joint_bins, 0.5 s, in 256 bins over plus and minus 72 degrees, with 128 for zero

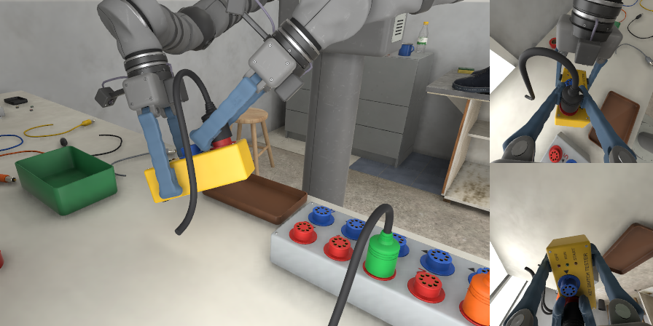R joints 68 0 -46 44 90 -102 -52, 704 31 106, 9 37 -92, -89 -39 -24, 69. L joints 96 37 -108 90 107 -37 167, 678 69 181, 41 -55 -72, -90 -38 -22, 24. Camera 1043 392 364, -74 -52 -43, -58 82 0

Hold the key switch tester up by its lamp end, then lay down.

128 128 128 128 128 128 128 121 128 130 129 129 129 130 126 1
